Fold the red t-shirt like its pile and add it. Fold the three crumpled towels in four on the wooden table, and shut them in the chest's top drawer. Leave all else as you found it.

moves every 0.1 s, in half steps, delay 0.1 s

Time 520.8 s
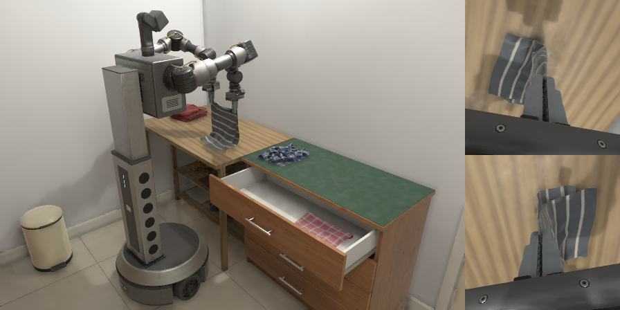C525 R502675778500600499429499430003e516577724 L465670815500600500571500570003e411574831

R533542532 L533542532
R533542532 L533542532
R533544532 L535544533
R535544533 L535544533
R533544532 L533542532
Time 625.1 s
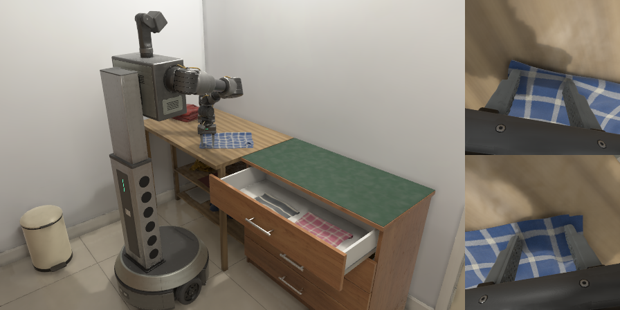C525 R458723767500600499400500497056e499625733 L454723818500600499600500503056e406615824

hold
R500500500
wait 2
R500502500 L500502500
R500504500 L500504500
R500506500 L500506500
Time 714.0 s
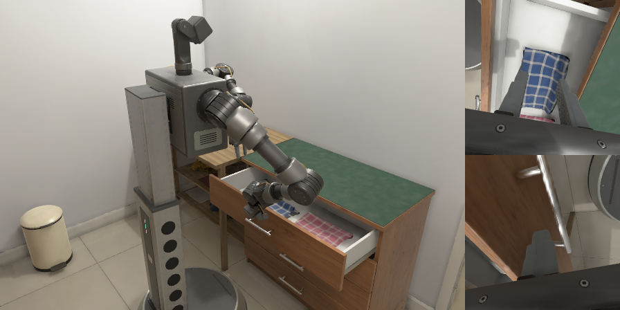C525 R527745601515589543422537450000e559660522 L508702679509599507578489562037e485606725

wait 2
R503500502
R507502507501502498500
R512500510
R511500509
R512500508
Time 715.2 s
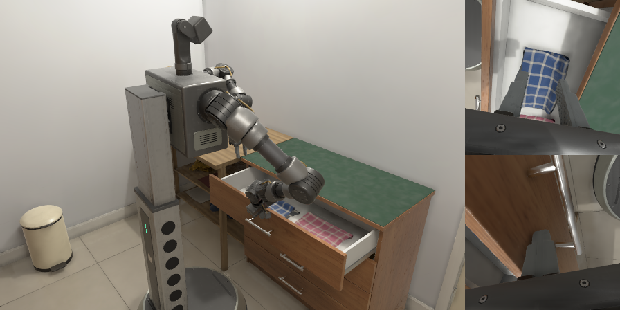C525 R530745604517589543422538451000e560659524 L508702679509599507578489562037e485606725

R523500520503502495500
R531500525504504493500
R541500533505504492500
R549500539506504490500e507500523
R554500542506504487500
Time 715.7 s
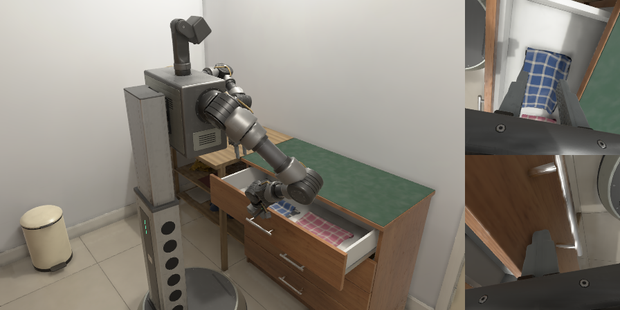C525 R532745605519588544423541452000e560660525 L508701678509599508578488562037e485606724

R557500544507506485500
R558500547508506484500
R558500547508506484500
R558500547508504484500
R560500548507504485500
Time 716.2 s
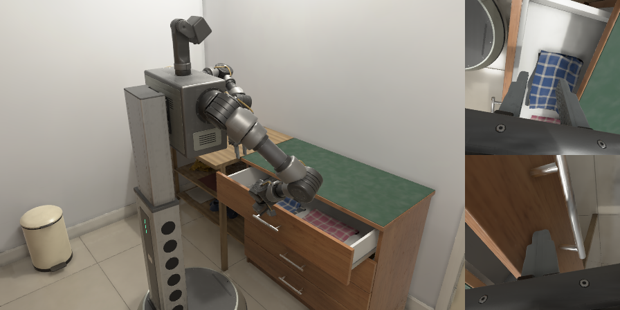C525 R540746612528584547426550455000e561661529 L508701678509599508578488562037e485606725

R560500548507506485500e504502534
R561500546508506484500e503502535
R559500545508504484500
R561500546507504485500
R561500546507504485500
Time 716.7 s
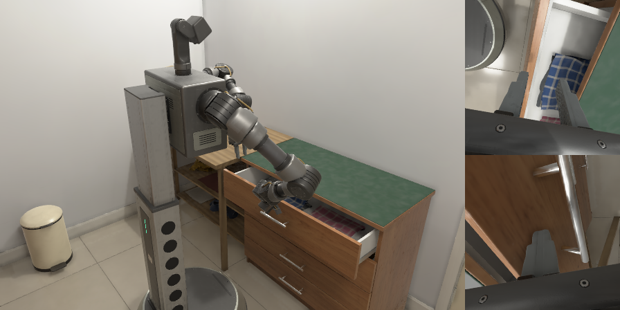C525 R550746620537578550430559459000e561662535 L508701678509599508578488562037e485606725

R559500545507504485500
R557500544505504484500
R557500544507504485500
R556500543507504485500
R552500541507504485500e500502538
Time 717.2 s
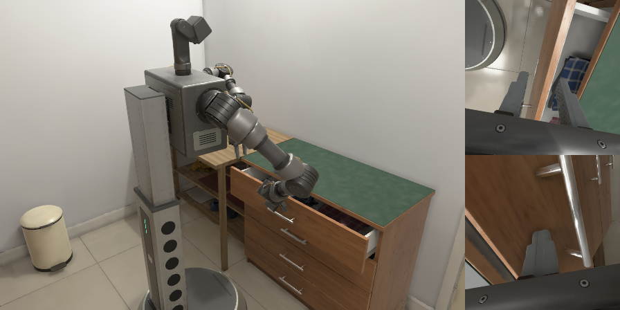C525 R560746628545572553436567464000e560663541 L508701678509599508578488562037e485606725

R550500537506504487500
R548500536505502489500
R545500534504502491500
R542500531504504491500
R539500528504504491500
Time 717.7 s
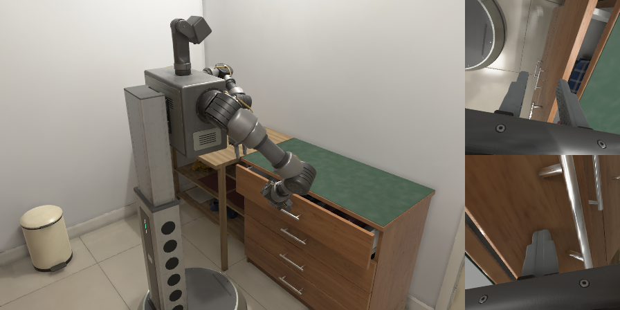C525 R568746634552566555441574467000e559664547 L508701678509599508578488562037e485606725

R536500525504502491500
R529500521
hold
hold
hold
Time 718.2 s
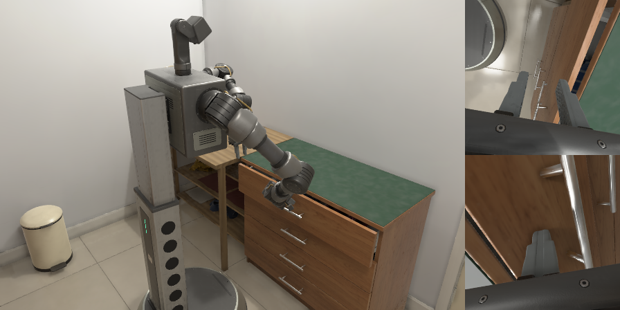C525 R571746637555563555444577469000e558665550 L508701678509599508578488562037e485606725

R524500515
R528500520
R534500524
R536500525
R536500525
R536500525
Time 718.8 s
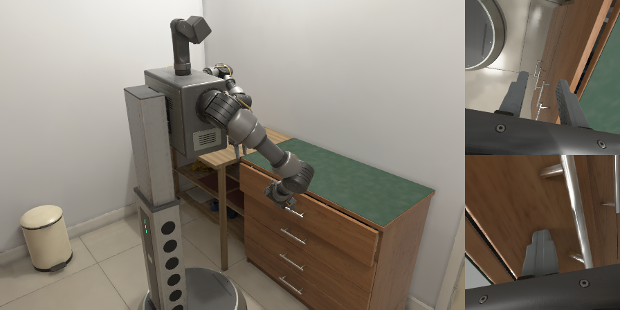C525 R573746638555563555444577469000e559665551 L508701678509599508578488562037e485606725

R534498524
R534498524
R534498524
R534498524
R531498522
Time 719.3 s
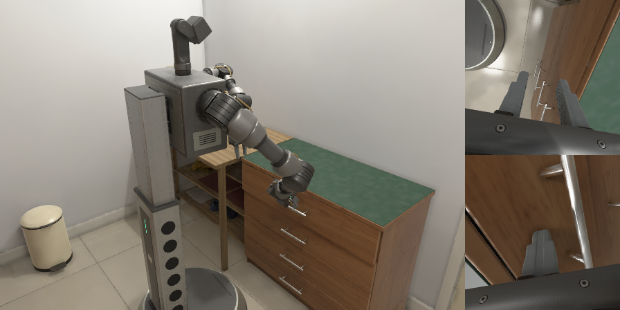C525 R577746641555563555444576469000e559664552 L508701678509599508578488562037e485606725

R529498518
R529498518
R529498518
hold
R522498514
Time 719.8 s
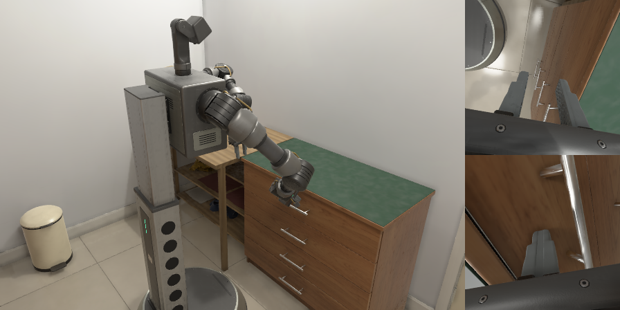C525 R580746643555563555444576469000e559664554 L508701678509599508578488562037e485606725

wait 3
R524498515
R525498516
R527498517
R529498518
R530498519
R503504502500500500500
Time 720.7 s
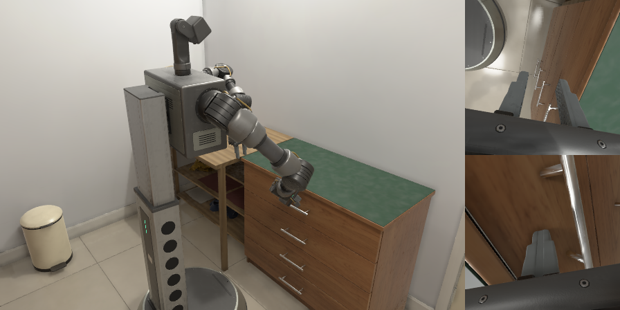C525 R580746643555563555443576468000e559664554 L508701678509599508578488562037e485606725

R503502502501502498500
hold
R505500503501500498500
hold
hold
